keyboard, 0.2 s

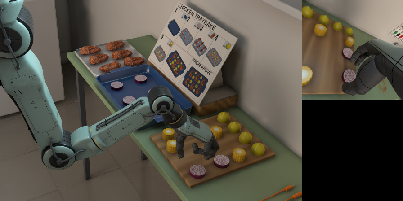R 166 966 1112, -1 100 0, 100 1 8, 65, tips 19 14 149, 31 98 150, 8 98 150, -13 49 80. Base. Camera 1900, 1 56 83, 100 -2 0

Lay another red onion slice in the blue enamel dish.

> d8 f2 s15
